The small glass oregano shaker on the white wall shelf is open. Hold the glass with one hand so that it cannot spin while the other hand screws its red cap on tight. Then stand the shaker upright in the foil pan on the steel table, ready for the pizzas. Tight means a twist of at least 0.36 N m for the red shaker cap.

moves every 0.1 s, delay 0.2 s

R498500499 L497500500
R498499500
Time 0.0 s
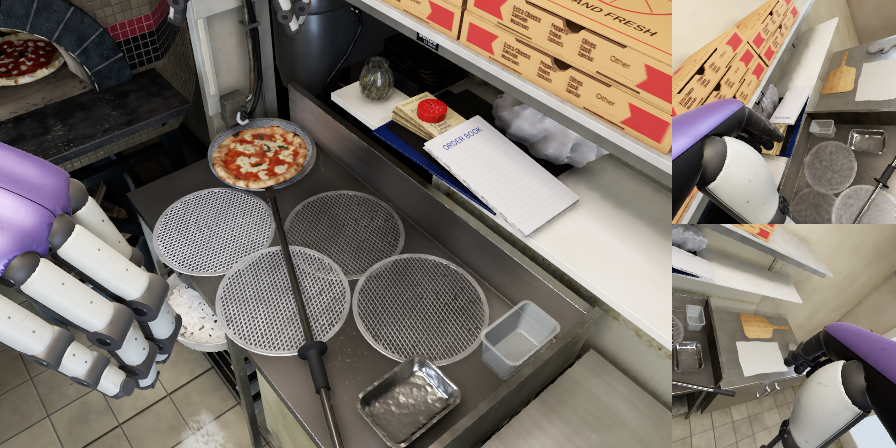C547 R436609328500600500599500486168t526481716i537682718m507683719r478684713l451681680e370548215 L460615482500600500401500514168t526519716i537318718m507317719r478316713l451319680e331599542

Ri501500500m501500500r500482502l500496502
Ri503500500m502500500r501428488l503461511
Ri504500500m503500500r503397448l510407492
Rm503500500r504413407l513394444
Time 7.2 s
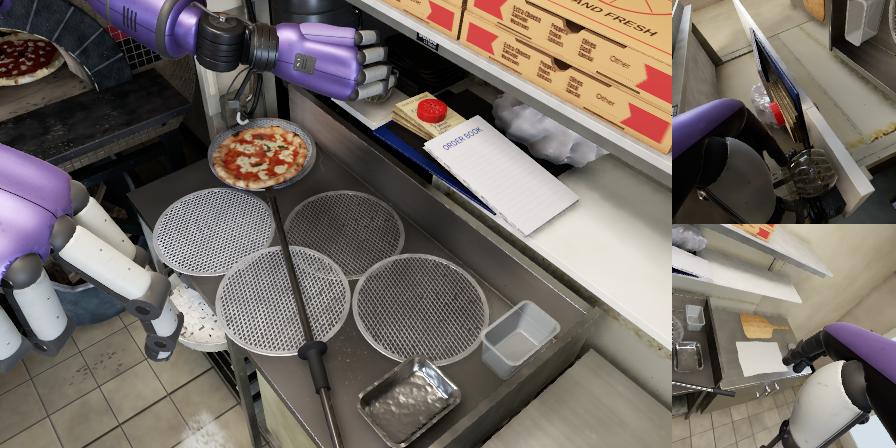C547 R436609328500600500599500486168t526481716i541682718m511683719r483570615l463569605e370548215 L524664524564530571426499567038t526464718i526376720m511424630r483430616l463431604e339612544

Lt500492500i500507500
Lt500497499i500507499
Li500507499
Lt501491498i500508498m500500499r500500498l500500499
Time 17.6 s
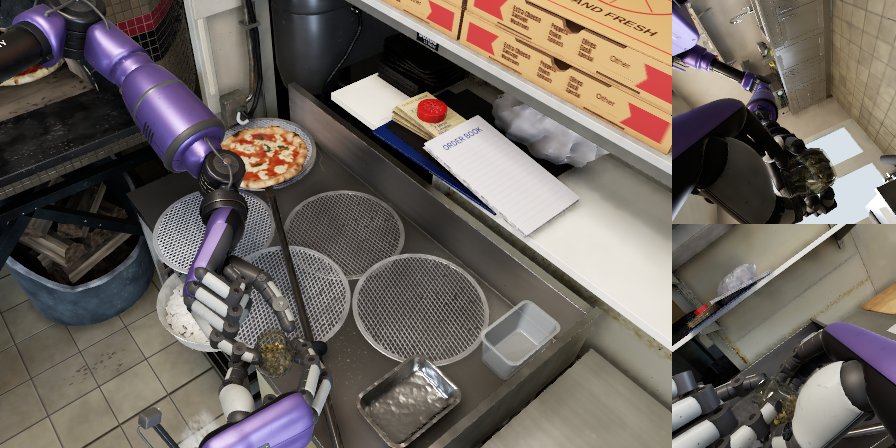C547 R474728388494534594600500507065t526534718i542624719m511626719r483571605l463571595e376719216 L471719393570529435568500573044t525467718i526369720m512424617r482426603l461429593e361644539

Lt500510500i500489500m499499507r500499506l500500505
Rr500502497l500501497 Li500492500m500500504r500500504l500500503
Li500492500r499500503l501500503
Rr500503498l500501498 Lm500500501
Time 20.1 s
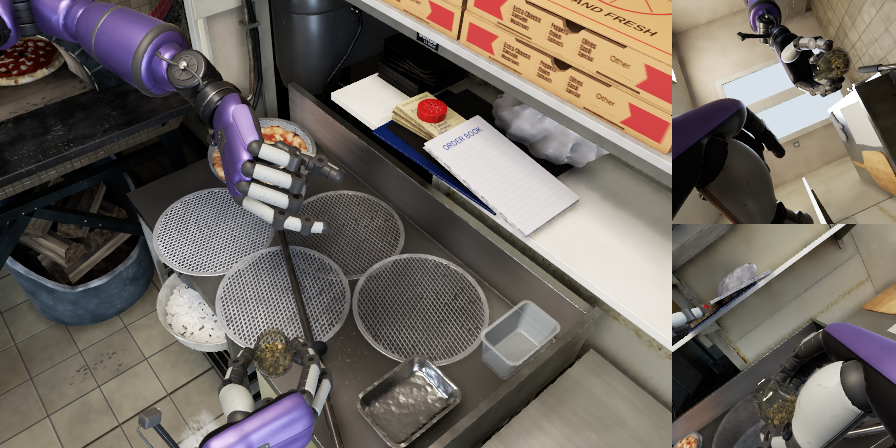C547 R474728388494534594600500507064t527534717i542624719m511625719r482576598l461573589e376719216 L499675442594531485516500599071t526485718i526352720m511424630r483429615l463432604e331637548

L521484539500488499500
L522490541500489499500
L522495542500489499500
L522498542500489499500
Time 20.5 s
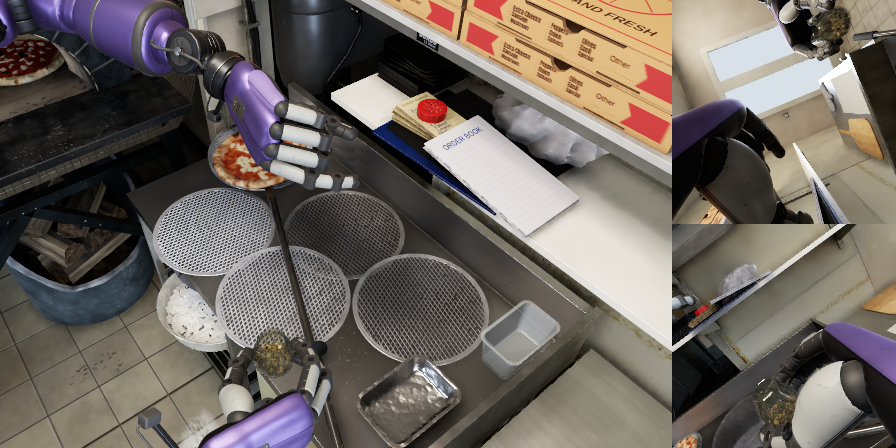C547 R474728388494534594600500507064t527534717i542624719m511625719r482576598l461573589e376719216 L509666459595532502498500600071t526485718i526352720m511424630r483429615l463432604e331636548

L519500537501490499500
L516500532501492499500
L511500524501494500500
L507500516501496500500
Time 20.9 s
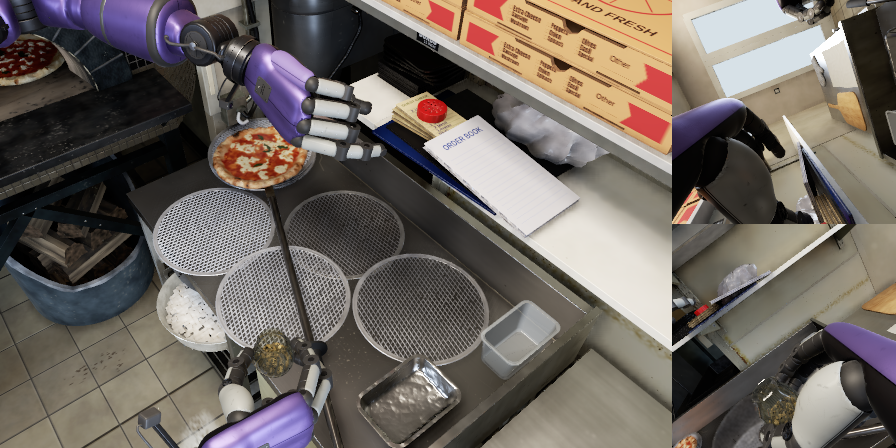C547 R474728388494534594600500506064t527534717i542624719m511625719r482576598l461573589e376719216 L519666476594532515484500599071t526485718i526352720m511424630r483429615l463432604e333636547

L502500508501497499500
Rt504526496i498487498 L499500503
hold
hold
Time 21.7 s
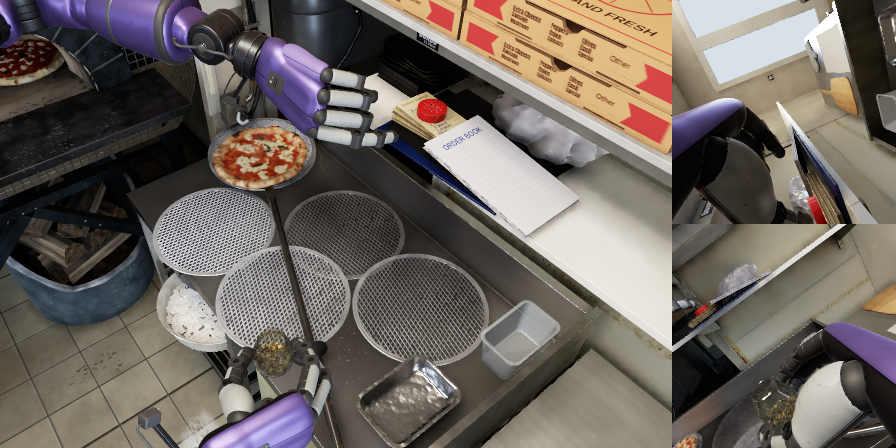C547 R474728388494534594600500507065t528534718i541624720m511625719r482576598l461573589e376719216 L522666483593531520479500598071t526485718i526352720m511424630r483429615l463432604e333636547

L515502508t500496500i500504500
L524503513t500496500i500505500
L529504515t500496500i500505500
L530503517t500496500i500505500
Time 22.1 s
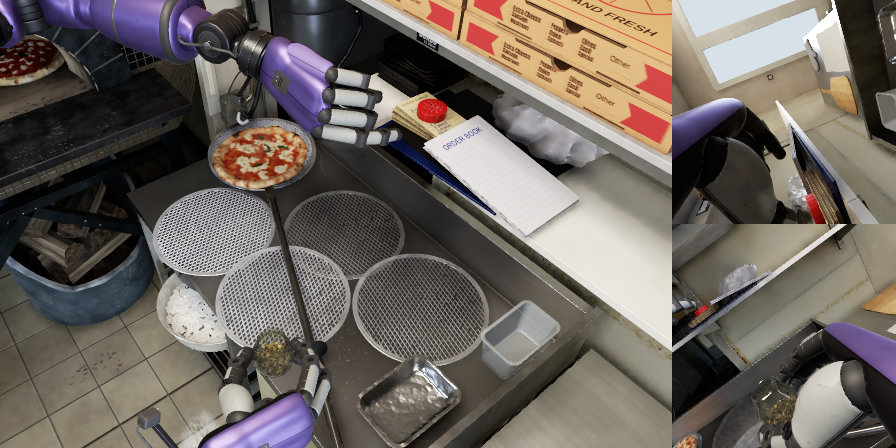C547 R474728388494534594600500506065t528534718i541624720m511625719r482576598l461573589e376720216 L527667485593531520479500598065t526481718i526356720m511424630r483429615l463432604e339636546

L527503515t500496500i500505500
L524503512t500496500i500505500
L520503508t500496500i500505500
L518503506t500496500i500506500
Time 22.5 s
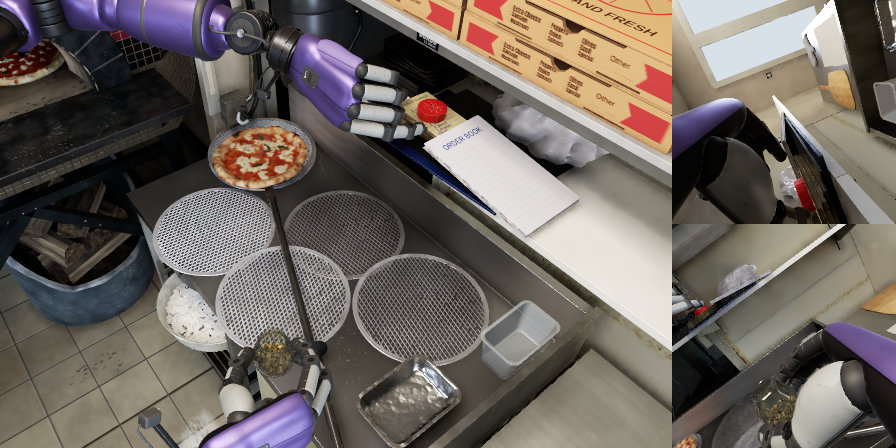C547 R474728388494534594600500506065t528534718i541624720m511625719r482576598l461573589e376720216 L540669491593532519480500598057t526476718i526363720m511424630r483429615l463432604e349637544

L514502504t500496500i500506500
L508500503t500496500i500506500
Rt502526495 L503500501t500496500i500506500
Lt500495500i500506500
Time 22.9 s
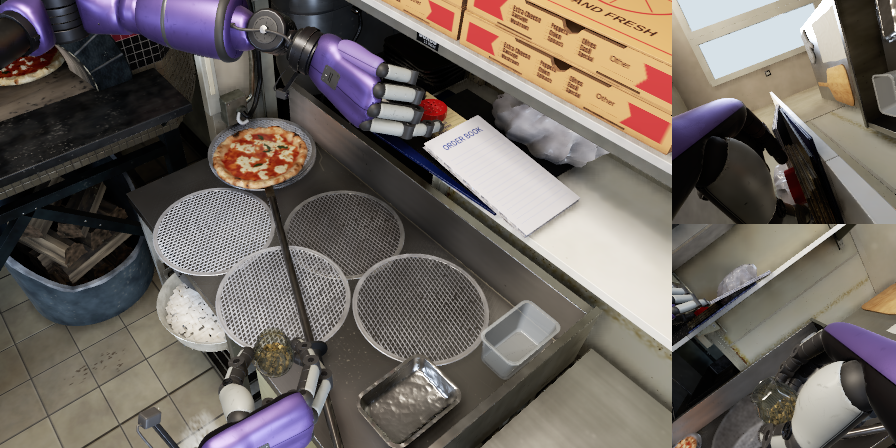C547 R474728388494534594600500506065t528534718i541624720m511625719r482576598l461573589e376720216 L548670493593532519480500598049t526471718i526370720m511424629r483429615l463432604e355639542

Lt500495500i500506500
Lt500494500i500506500
Lt500494500i499506500
Lt500493500i499506500
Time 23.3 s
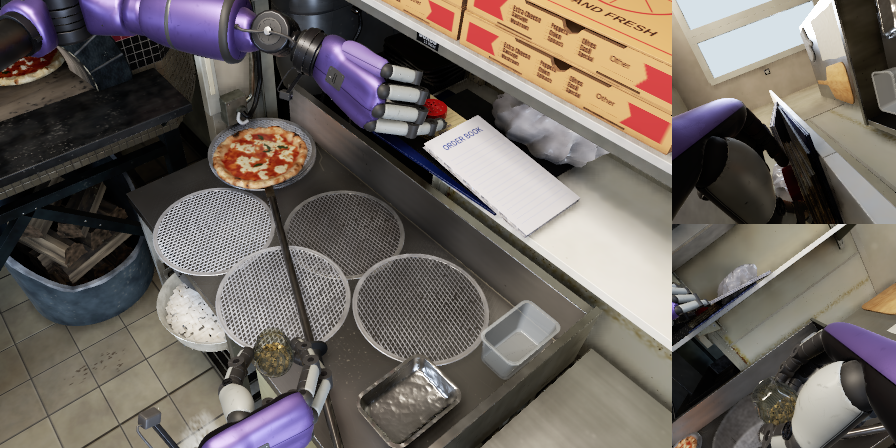C547 R474728388494534594600500507065t527534718i541624720m511625719r482576598l461573589e376719216 L549671494593531520479500598040t526466718i527376720m511424629r483429615l463432604e355639541

Lt500492500i499507500
L498498500t500493499i500507498
Lt501485497i502516496m500500496r500500496l500499497
Lt502476494i503524493m500501494r500500495l501499495
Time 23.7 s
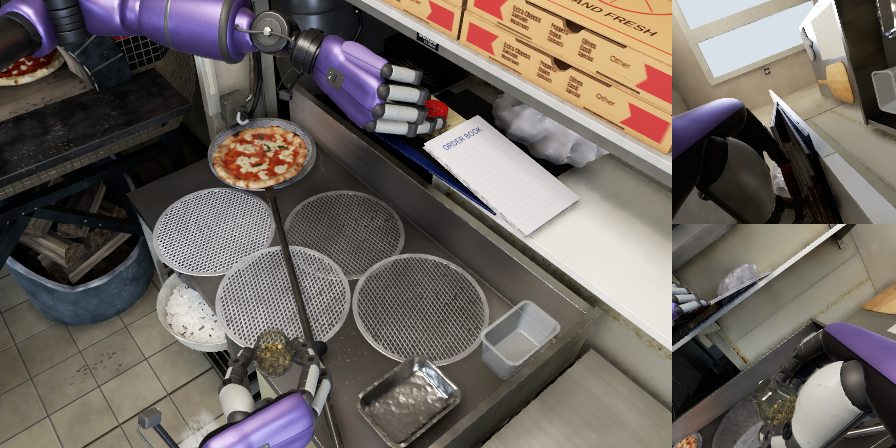C547 R474728388494534594600500507065t527534718i541624720m511625719r482576598l461573589e376719216 L549671494593531520479500598033t526460718i526379721m511424629r483429615l463432604e355639541

Lt502473494i503526493r500500495
Lt502473494m500500494r500500495l501499496
Lm500500494r499499495l501499496
L498498499m500500495r499499495l501499496
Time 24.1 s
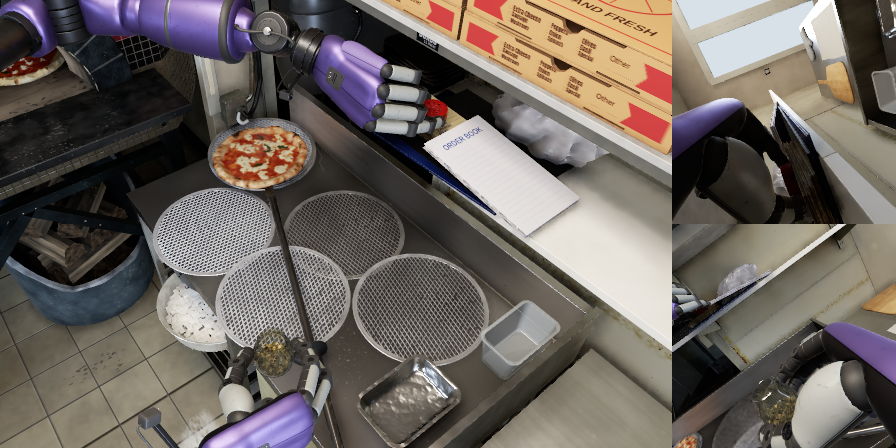C547 R474728388494534594600500507065t527534718i541624720m511625719r482576598l461573589e376719216 L549670494593531520479500598030t526459718i526381719m511425624r483429610l463431599e355639541

Lm500500495r500499495l500499496
Lm500500495r500499495l500499496
Lm500500495r500499495l500499496
Rt501526495 Lm500499496r499499496l500499496
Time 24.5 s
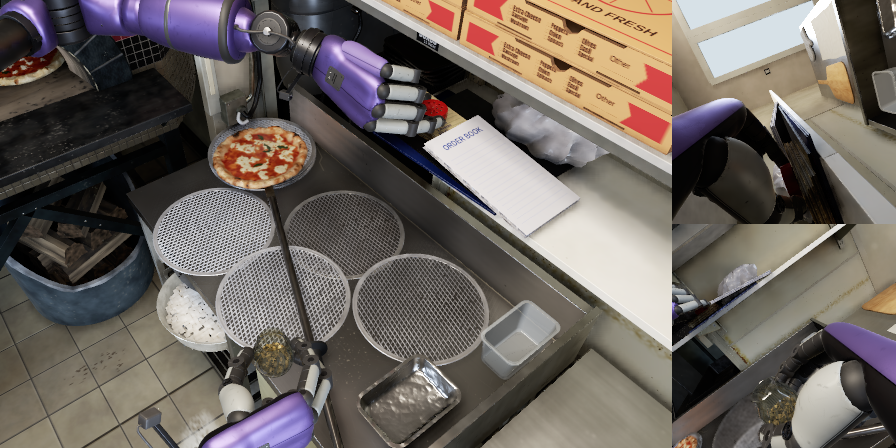C547 R474728388494534594600500507065t527534718i541624720m511625719r482576598l461573589e376719216 L549670493593531520479500598030t526459718i526381719m511424616r483429604l463429594e355639541

Lm500498497r499498497l500499497
L497497499
L495496498m500498498r500497498l500499499
L491494495
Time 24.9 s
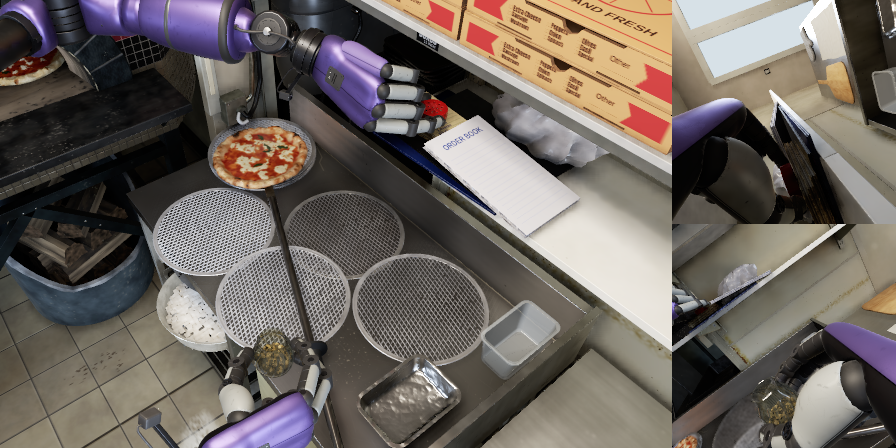C547 R474728388494534594600500507065t526534718i541624720m511625719r482576598l461573589e376719216 L549670493593531520479500598031t526459718i526381719m511423611r482427599l462427590e355639541

L487493491
L481492485
L475494480500501501500
L468494475500503501500
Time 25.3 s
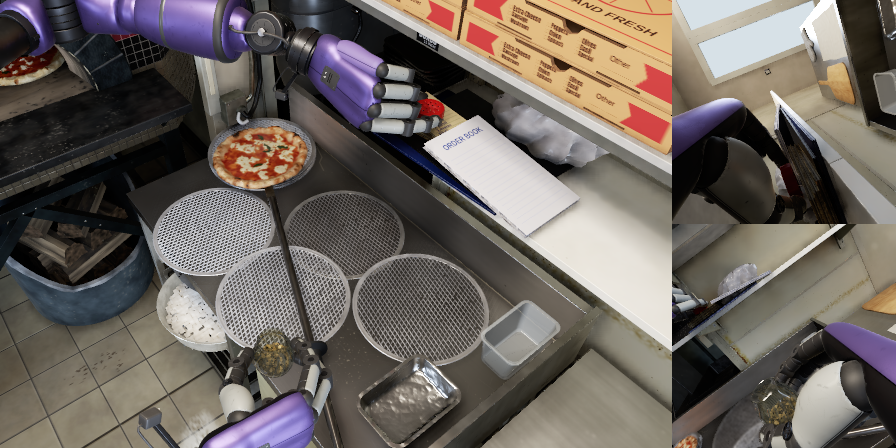C547 R474728388494534594600500507065t526534718i541624720m511625719r482576598l461573589e376719216 L545668491593531520479500598032t526459718i526381719m511421610r483425598l461427589e351637543

L464495472500504501500
L460497468500505501500
L458498465499507502500
L458499463499509503500
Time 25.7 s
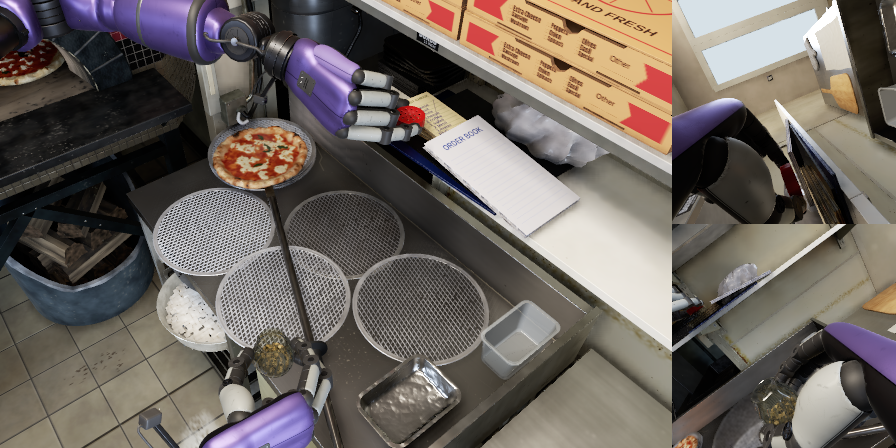C547 R474728388494534594600500507065t526534718i541624720m511625719r482576598l461573589e377719216 L532667480593532517482499598032t526459718i526381719m511421610r483425598l461427589e342636545

L459499463500510503500
L461502461500511504500
L463506461500512504500
L468512460500514505500
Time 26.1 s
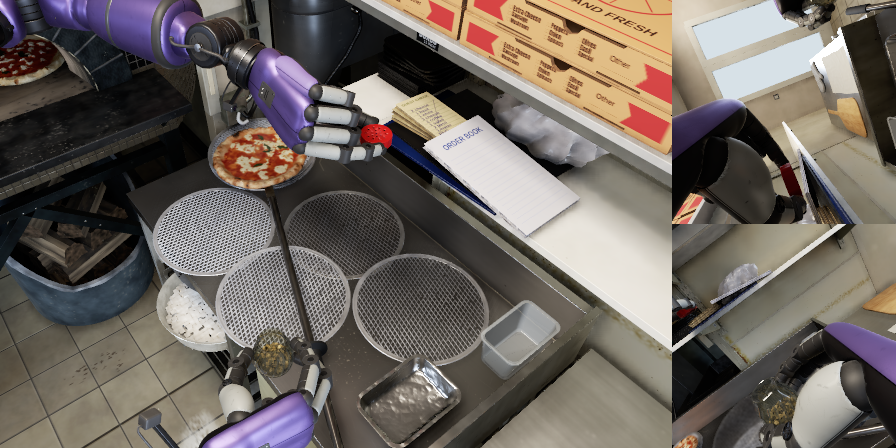C547 R474728388494534594600500507065t526534718i541624720m511625719r482576598l461573589e377719216 L514667464594534506494499600032t526459718i526381719m511421610r483425598l461427589e333635547

L472517460500516505500
L477521458501517505500
L479523458501518505500
L480524458502519506500
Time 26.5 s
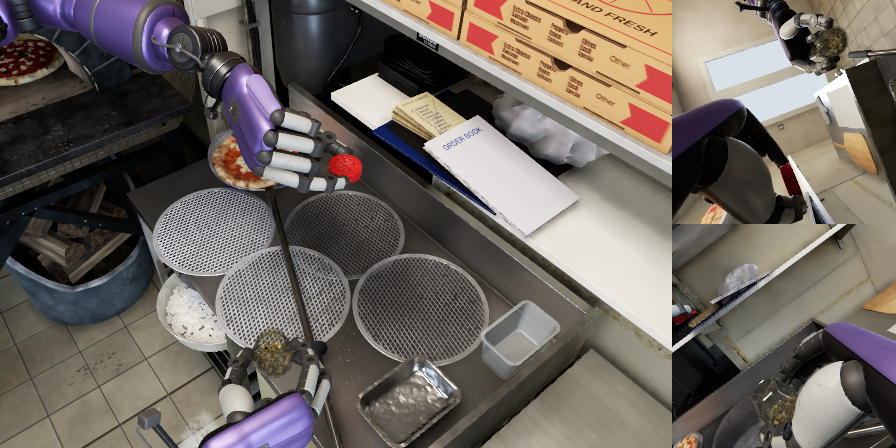C547 R474728388494534594600500507065t526534718i541624720m511625719r482576598l461573589e376719216 L500673446591539489513498599032t526459718i526381719m511421610r483425598l461427589e333635547

L480524457502519506500
Re509491502 L480525457502519506500e551506487
L481525457501518505500e553505486
L481524456502519505500
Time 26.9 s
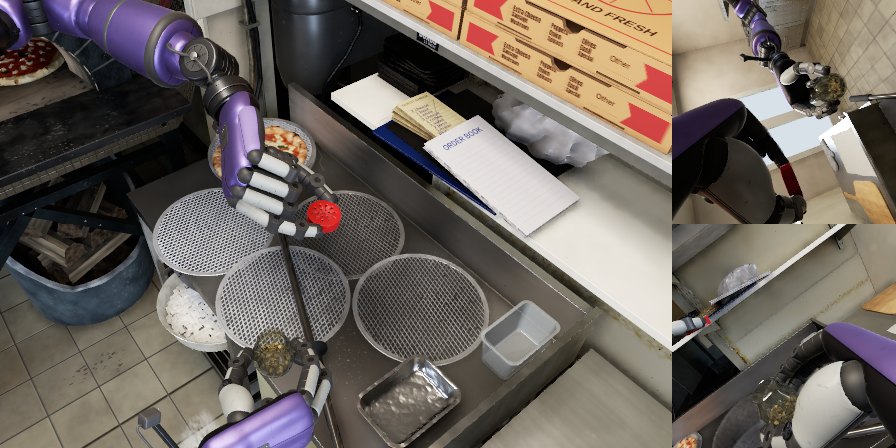C547 R474728388494534594600500506065t526534718i541624720m511625719r482576598l461573589e376720216 L491684427583545467539496592032t526459718i526381719m511421610r483425598l461427589e344637545

L480526456502518506500
L481524456502518506500
L482524457502517505500t501473494
L484521462502515504500
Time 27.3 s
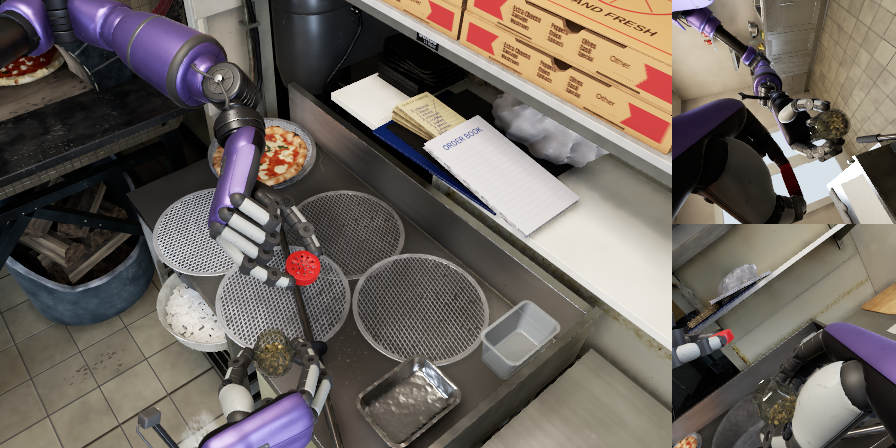C547 R474728388494534594600500506065t526534718i541624720m511625719r482576598l461573589e376720216 L482695408568552448562497578032t526459718i525381719m511421610r483425598l461427589e360639540

L486518467502513504500
L489512476502510503500
L492507485502506502500
L495502493
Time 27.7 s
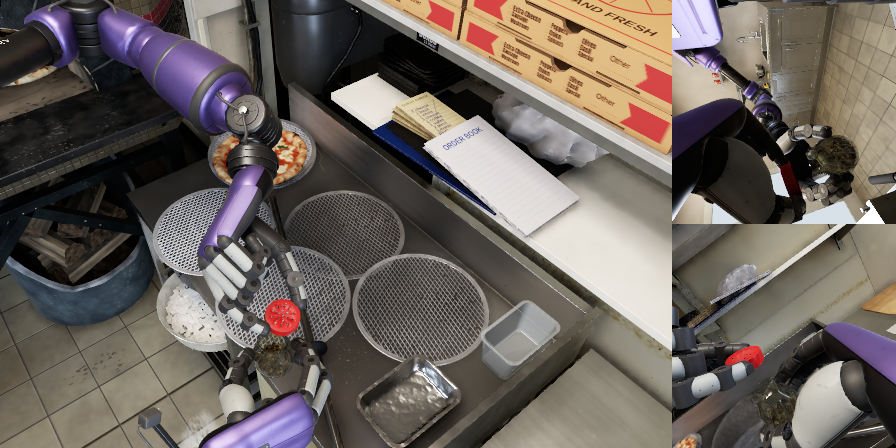C547 R474728388494534594600500506065t526534718i541624720m511625719r482576598l461573589e376720216 L475705392552556436578499562032t525459718i525381719m511421610r483425598l461427589e374643533

L497500498
hold
hold
hold
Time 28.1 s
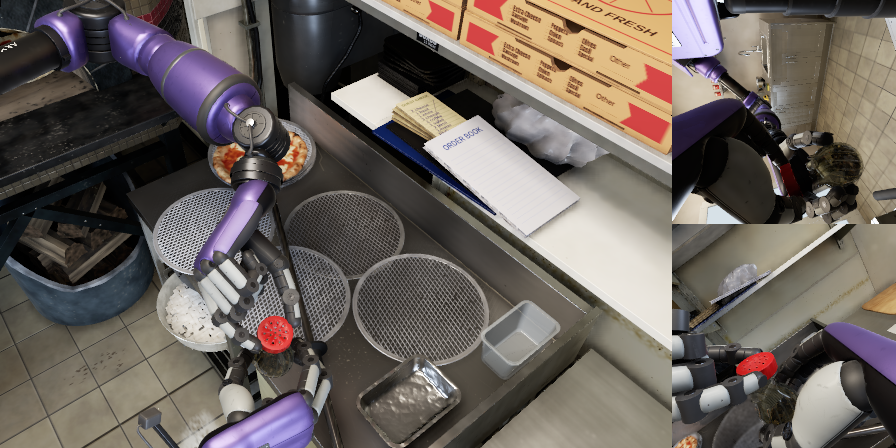C547 R474728388494534594600500507065t526534718i541624720m511625719r482576598l461573589e376720216 L473706389549558435580499560032t525459718i525381719m511421610r483425598l461427589e376643532

Rt503526495
L497503501
L495511502
L494516503
L496514502
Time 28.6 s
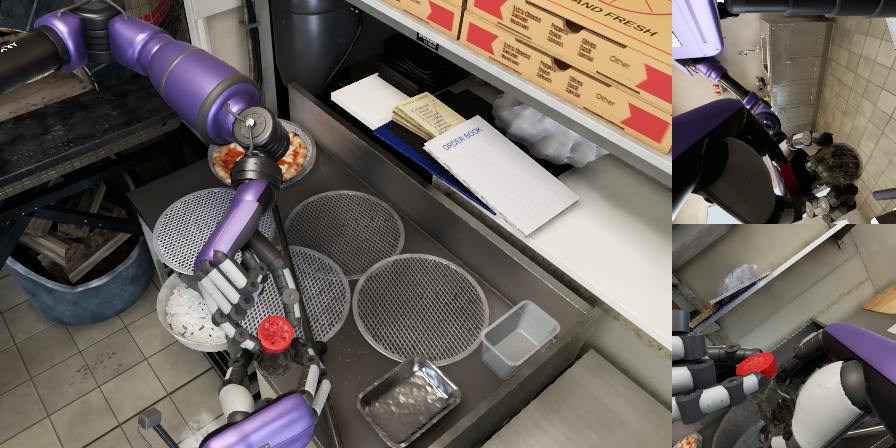C547 R474728388494534594600500507065t527534718i541624720m511625719r482576598l461573589e376720216 L473708389549558435580499560032t525459718i525381719m511421610r483425598l461427589e376643532

L497508501
L498503500
L497501502
L495500506
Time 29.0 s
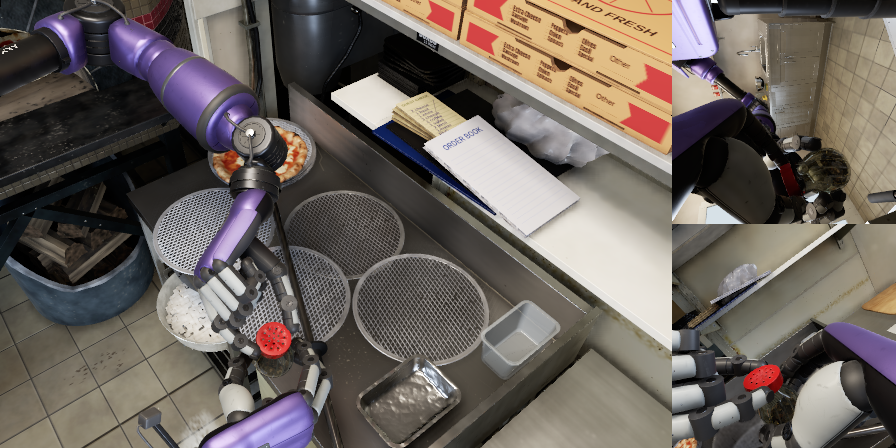C547 R474728388494534594600500507065t527534718i541624720m511625719r482576598l461573589e376720216 L472713390549558435580500560032t525459718i525381719m511421610r483425598l461427589e375645532

L495499508500500501500
L497499507499500502500
L500501504496501504500
L502503503493500507500
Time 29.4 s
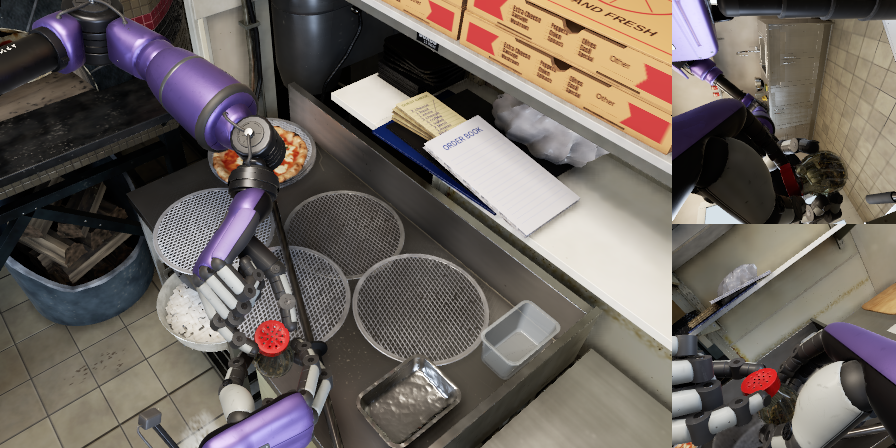C547 R474728388494534594600500507065t527534718i541624720m511625719r482576598l461573589e376720216 L471713392549558435580500560032t525459718i525381719m511421610r483425598l461427589e373645533

L501503502492500507500
hold
L496500498
L493499496501499500500
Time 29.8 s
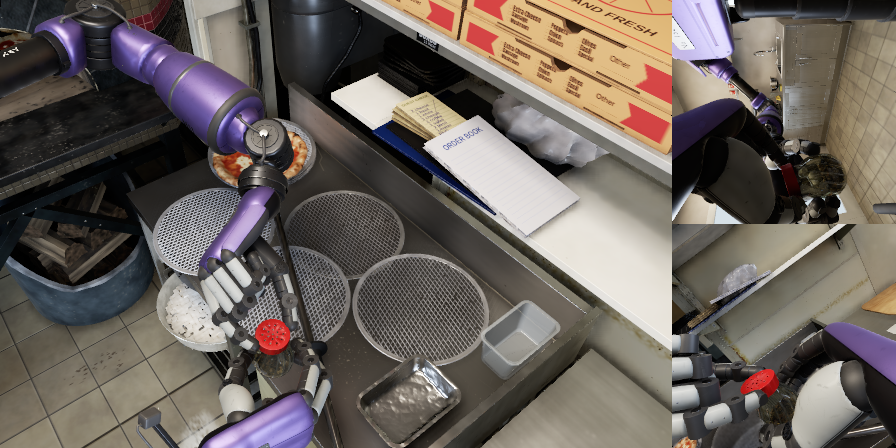C547 R474728388494534594600500506065t527534718i541624720m511625719r482576598l461573589e376720216 L472714393543556429580513559032t524459718i525381719m511421610r483425598l461427589e375648532

L493499496501499499500
L494500498501500496500e511498494
L495502500501500492500e507500496
L494503500501500489500
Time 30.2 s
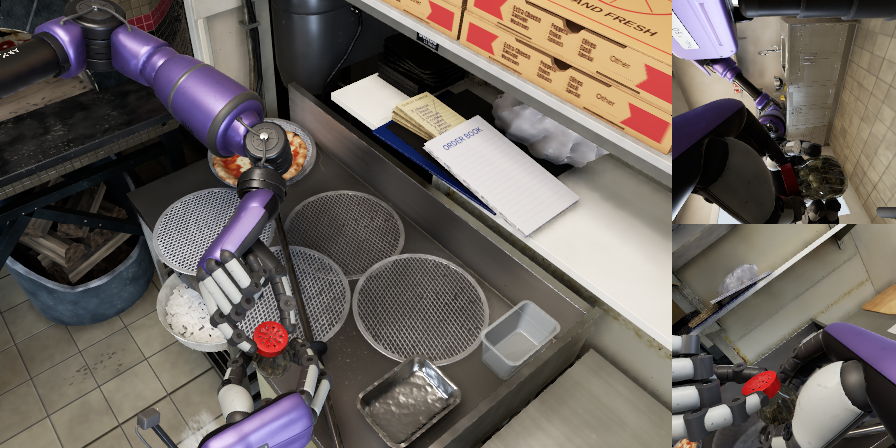C547 R473728388494534594600500507065t526533718i541623720m511624719r482576598l461573589e376720216 L471714392545556430579512560032t524459718i526381719m511421610r483425598l461427589e374647533

L494504501498500488500
Rt505527495i498489497 L496505502494500490500
L498507503492500493500
L500507502492501495500
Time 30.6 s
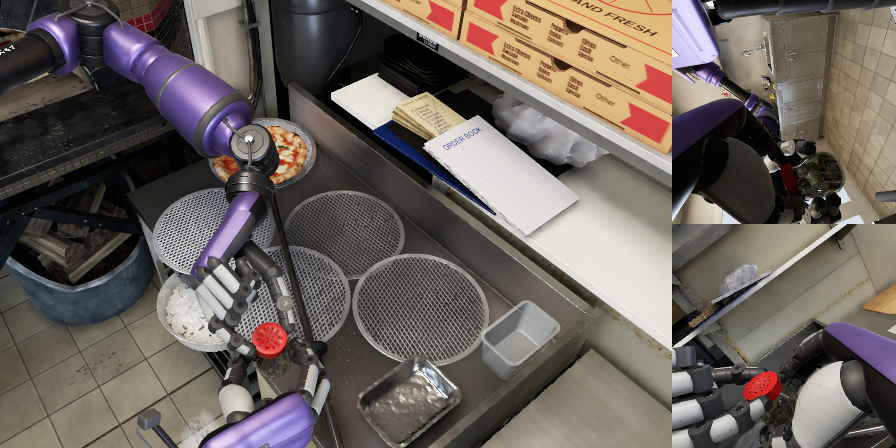C547 R473728388494534594600500507065t526533718i541623720m511625719r482576598l461573589e376719216 L470716392553547430580499560032t524459718i526381719m511421610r483425598l461427589e368648535

L500505500494501496500
L499503499
L498502499499500499500
hold
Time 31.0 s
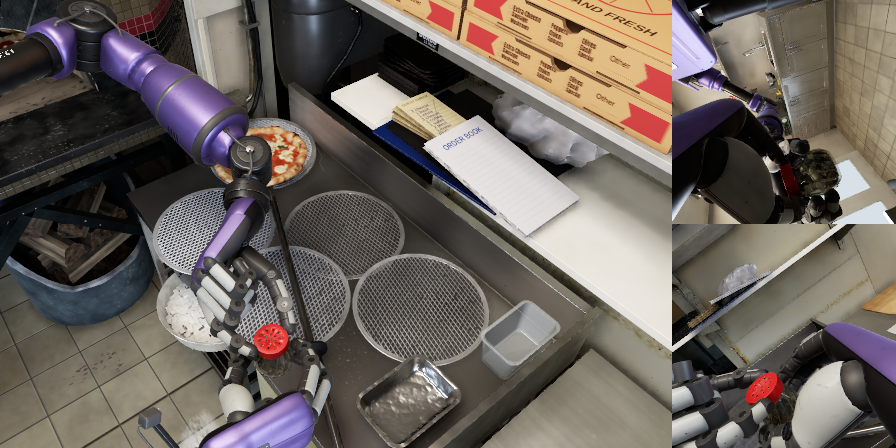C547 R474728388494534594600500506065t527533718i541623719m511624719r482576598l461573589e376720216 L471718392556536425580500559032t524459718i526381719m511421610r483425598l461427589e367651536

hold
Lt504473494
hold
hold
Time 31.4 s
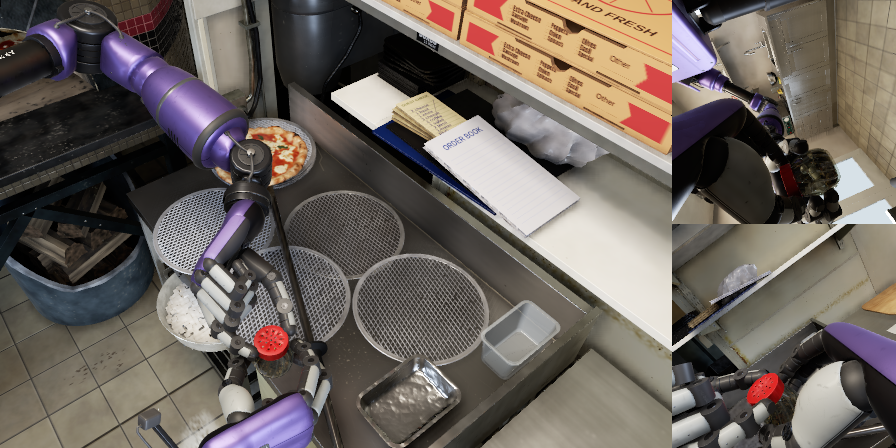C547 R474728388494534594600500507065t527533718i541623719m511624719r482576598l461573589e376720216 L471718392556535425580500560032t524459718i526381719m511421610r483425598l461427589e367651536

hold
hold
hold
hold
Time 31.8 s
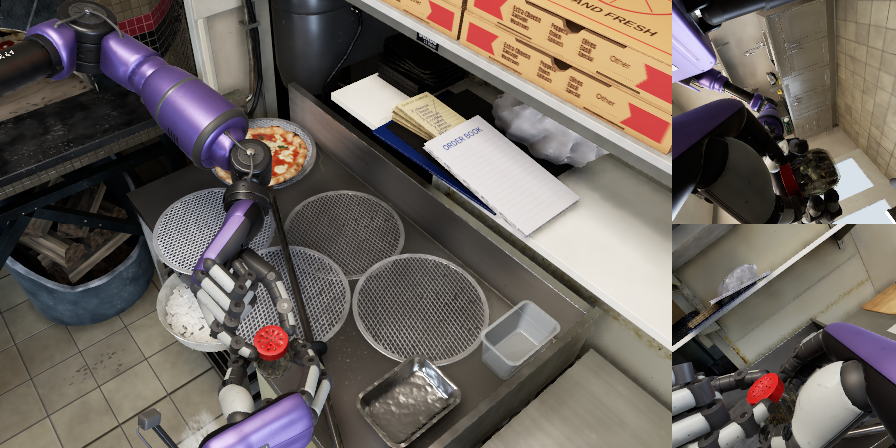C547 R474728388494534594600500507065t527533718i541623719m511624719r482576598l461573589e376720216 L471718392556535425580500560032t524459718i526381719m511421610r483425598l461427589e367651536

L499499499503500502500t503479496i503519496
L500497499507500505500t501493499i501507499
L500495498511500508500t500501500i500499500
L501494497513500510500t500502500i500498500
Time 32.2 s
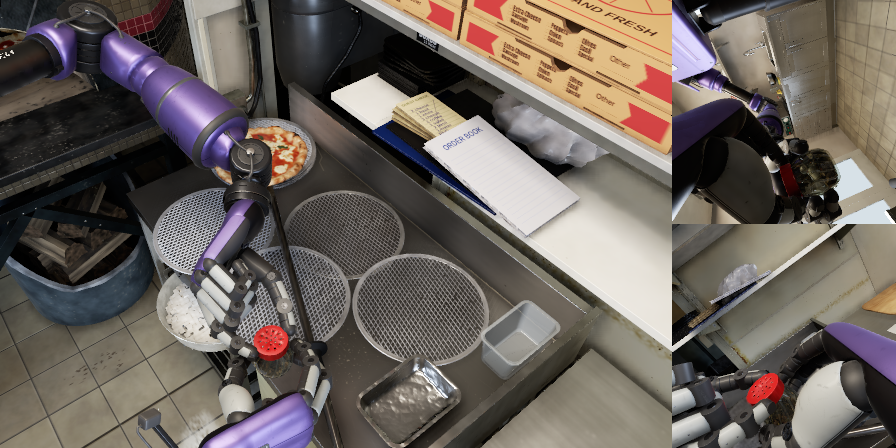C547 R474728388494534594600500507064t527533718i541623719m511625719r482576598l461573589e376720216 L471718392555538426580500560032t524459718i526381719m511421610r483425598l461427589e368650535

L502494496514500511500t500503500i500497500
L502494496515500512500t500504500i500496500
L502494497516500512500t501509500i500490500m500502509r500500505l501503506
Rt502527496i499488498m500487496 L503493497516500511500t502507500i501491500m500501510r500502507l501502505
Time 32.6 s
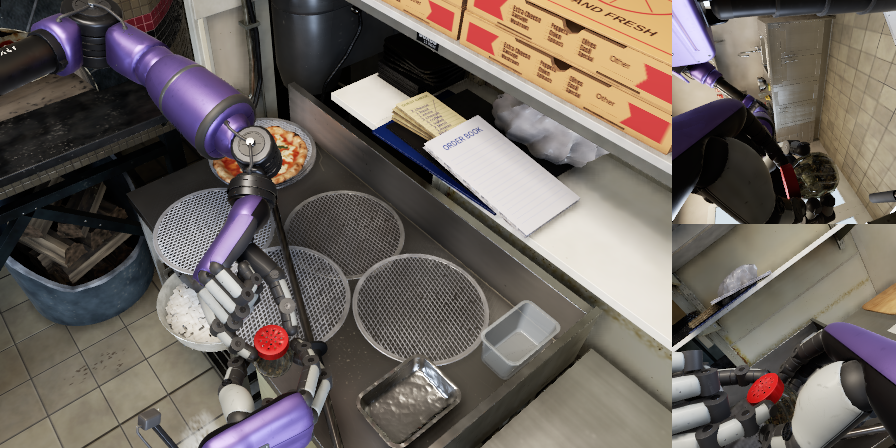C547 R474728388494534594600500507065t528533718i541623719m511624719r482576598l461573589e376720216 L471717392548559435580500559037t524463718i525378720m511421610r483425598l461427589e376645531

L502494496515500511500t502503500m500501510r500504512l501503510
Re510490501 L503494496515499511500t501499500m500500510r500503509l501501506e546482467
L503494496516499511500m500501509r499499506l500500505
L503494496516499511500m500501507r500500504l501500503
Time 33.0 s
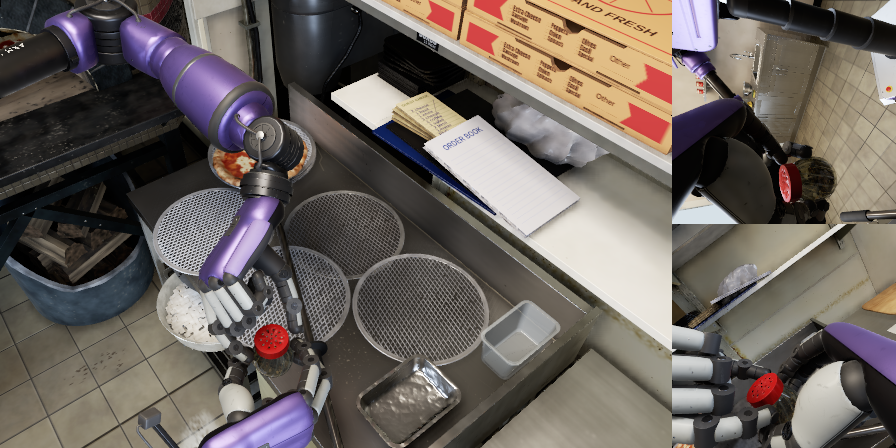C547 R474728388494534594600500507065t528533718i541623719m511625719r482576598l461573589e376719216 L472717391536578449581501559048t526470718i526368720m511423620r483428608l462430597e389638523

L502495495516500511500m500500504r500500503l500500503
Rt501527495 L502495495516500511500
L503496495516499511500r500501502l501501502
L503496495516499510500r500501502
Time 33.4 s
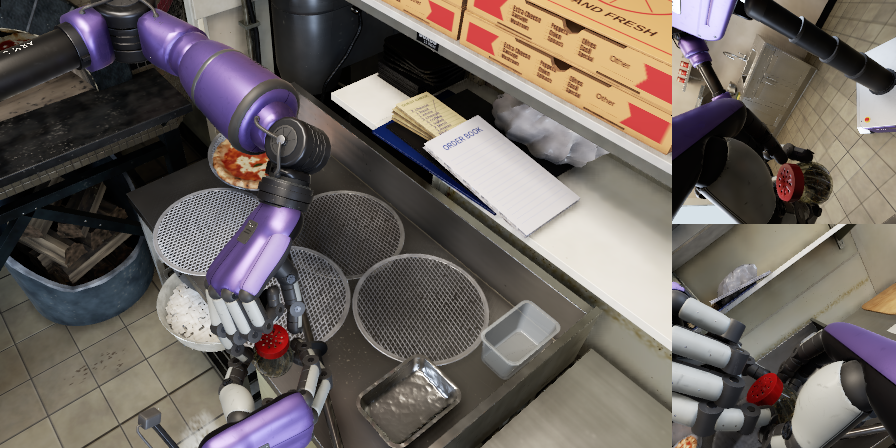C547 R474728388494534594600500506065t528533718i541623719m511625719r482576598l461573589e376719216 L472716391522592468581501559046t526468718i526368720m511424629r483428614l462430602e403630510

L502497495516500510500
L502496494515500509500l501501501
L502498495513500507500
L501498497509496504500
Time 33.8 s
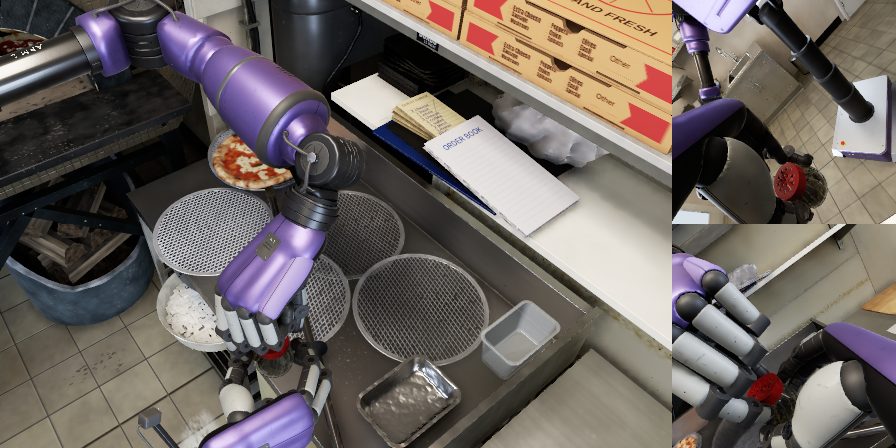C547 R474728388494534594600500506065t527533718i541623719m511625719r482576598l461573589e376720216 L473716391506599489580502559046t526468718i526368720m511424630r483429616l463431603e416625494

L499499499505480502500
L497499501502462499500
L496498503500454498500e471497539
L497496503497455498500e468496539
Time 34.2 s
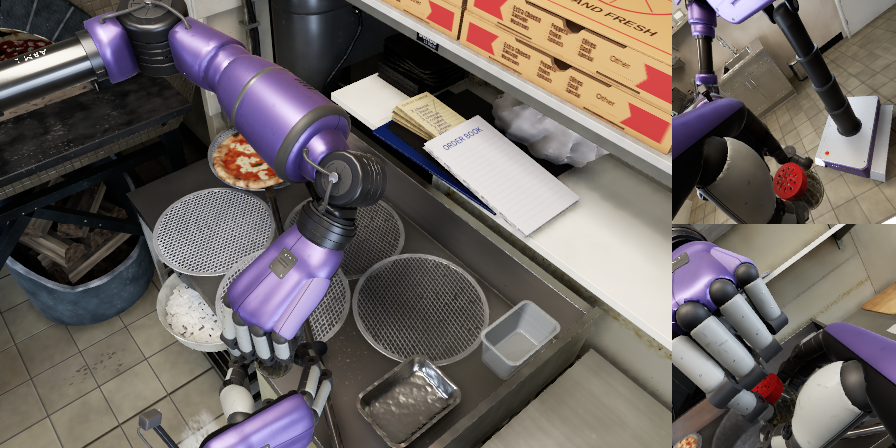C547 R474728388494534594600500507065t527533718i541623719m511625719r482576598l461573589e376719216 L473716390499600502567499574046t526468718i526368720m511424630r483430616l463432604e415622495

L498496501496460498500
L498497500496465498500
L497497500496469498500
L497497501496480498500
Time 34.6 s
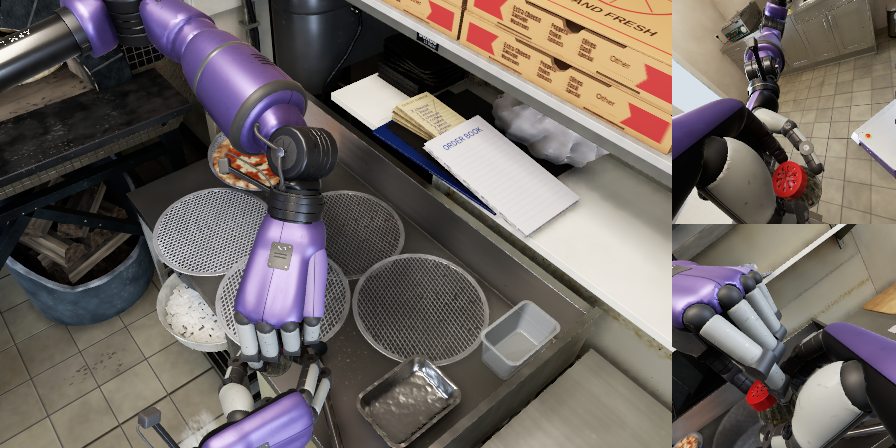C547 R474728388494534594600500507065t527533718i541623719m511625719r482576598l461573589e377719216 L473716391498600503509497600046t526468718i526368720m511424630r483430616l463432604e400617511

L497497500
hold
hold
hold
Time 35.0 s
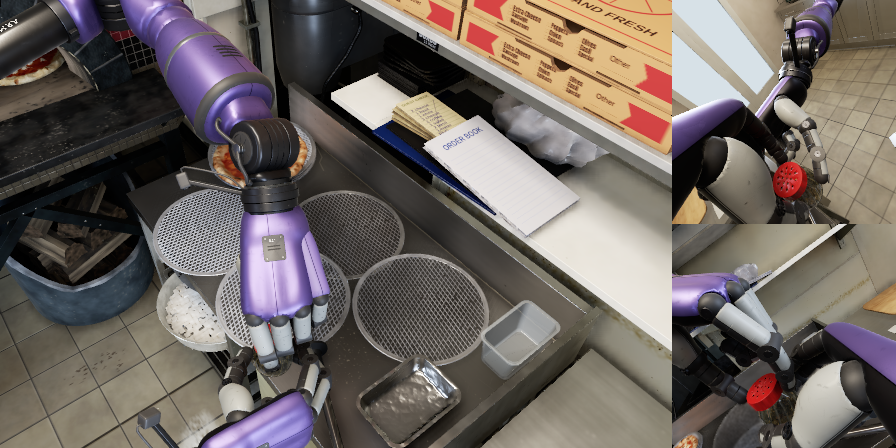C547 R473728388494534594600500507065t527533718i541623719m511625719r482576598l461573589e376720216 L473715391500600500484500599046t526468718i526368720m511424630r483430616l463432604e395616516

hold
L497498501
L498499501
hold
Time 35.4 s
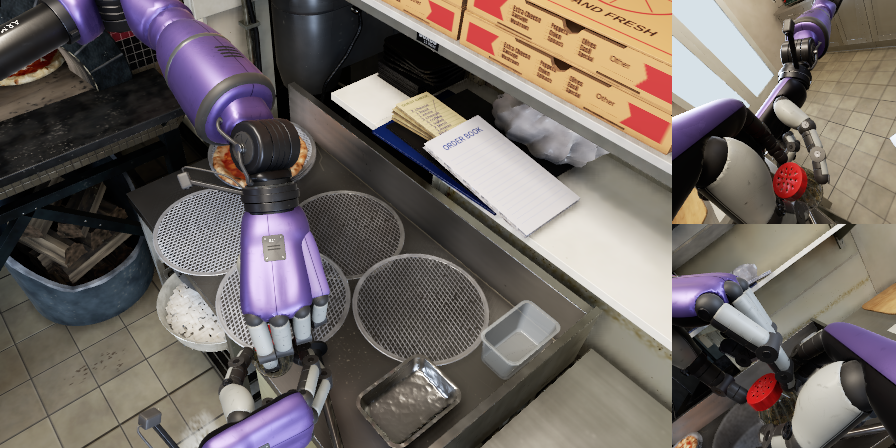C547 R474728388494534594600500507065t527533718i541623719m511625719r482576598l461573589e376720216 L473716391500600500486500599046t526468718i526368720m511424630r483430616l463432604e395616516

L499499501501500500500
L498499501
hold
Lt500493500i500506500
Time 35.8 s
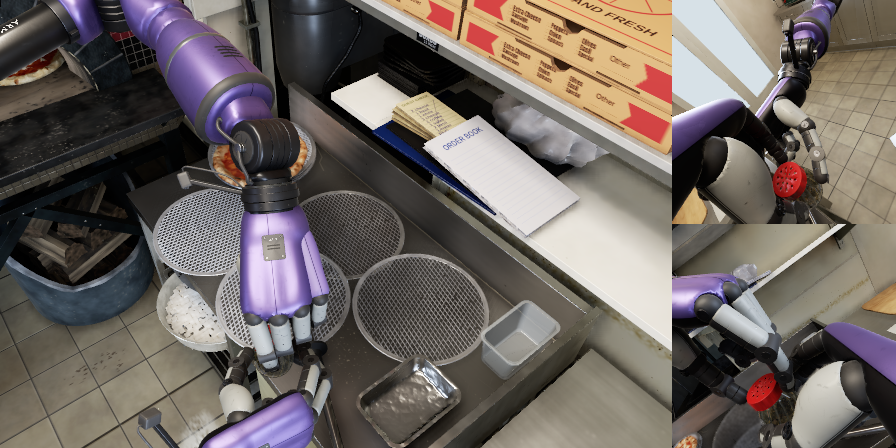C547 R474728388494534594600500507065t527533718i541623719m511625719r482576598l461573589e376719216 L473716391500600500486500599046t526468718i526368720m511424630r483430616l463432604e395616516

hold
Lt500493500i500506500
Lt500494500i500506500
Lt500494500i499501500
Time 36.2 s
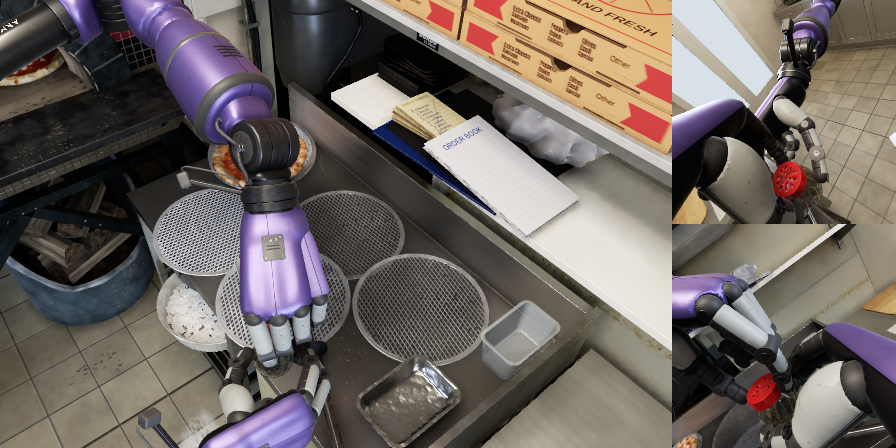C547 R474728388494534594600500507065t527533718i541623719m511625719r482576598l461573589e376720216 L473716391500600500486500599038t526462718i527373720m511424630r483430616l463432604e395616516

Lt500493500
Lt500497499i500502499
Lt501492498i501512498m500500498r500500498l500500499
Lt502483496i503521496m500501494r500500495l500499496
